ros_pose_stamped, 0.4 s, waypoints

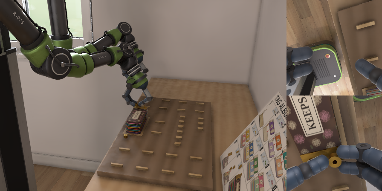R 380 269 80, -2 0 -100, -99 15 2, 10, tips 0 -15 128, 12 12 129, -12 12 130. L 318 482 132, 0 0 -100, 93 -36 0, 53, tips 0 36 133, 12 -35 134, -12 -35 134. Base. Camera 638 -836 583, -19 91 -37, 98 21 1
right_pose: {position: {x: 0.3802, y: 0.2690, z: 0.0805}, orientation: {x: 0.651, y: -0.759, z: -0.005, w: 0.010}}
right_gripper: {position: 0.0099}
right_thumb: {thumb_x: 0.0000, thumb_y: -0.0152, thumb_z: 0.1279}
right_index: {index_x: 0.0115, index_y: 0.0116, index_z: 0.1294}
right_middle: {middle_x: -0.0115, middle_y: 0.0119, middle_z: 0.1300}
left_pose: {position: {x: 0.3183, y: 0.4820, z: 0.1317}, orientation: {x: 0.825, y: 0.565, z: 0.000, w: 0.001}}
left_gripper: {position: 0.0535}
left_thumb: {thumb_x: 0.0000, thumb_y: 0.0357, thumb_z: 0.1332}
left_index: {index_x: 0.0115, index_y: -0.0349, index_z: 0.1341}
left_middle: {middle_x: -0.0115, middle_y: -0.0349, middle_z: 0.1339}
base: {forward: 0.0000, left: 0.0000, turn_left: 0.000}

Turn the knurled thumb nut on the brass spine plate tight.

right_pose: {position: {x: 0.3814, y: 0.2711, z: 0.0812}, orientation: {x: 0.915, y: -0.405, z: -0.002, w: 0.001}}
right_gripper: {position: 0.0081}
right_thumb: {thumb_x: 0.0000, thumb_y: -0.0163, thumb_z: 0.1294}
right_index: {index_x: 0.0115, index_y: 0.0079, index_z: 0.1305}
right_middle: {middle_x: -0.0115, middle_y: 0.0071, middle_z: 0.1306}
left_pose: {position: {x: 0.3187, y: 0.4826, z: 0.1313}, orientation: {x: 0.825, y: 0.565, z: 0.000, w: 0.001}}
left_index: {index_x: 0.0115, index_y: -0.0350, index_z: 0.1340}
left_middle: {middle_x: -0.0115, middle_y: -0.0350, middle_z: 0.1338}
